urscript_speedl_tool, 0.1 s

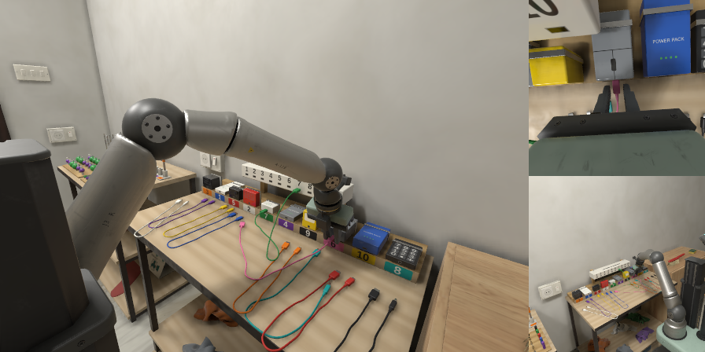R 199 373 590, 25 92 29, 76 0 -65, 23. Base. Camera 423, 1 31 95, 100 -2 0

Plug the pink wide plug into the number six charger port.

speedl(in_tool([-0.002, -0.002, -0.027, 0.00, 0.00, 0.00]), a=5)
rq_move(202)
set_base([0.000, 0.000, 0.00])
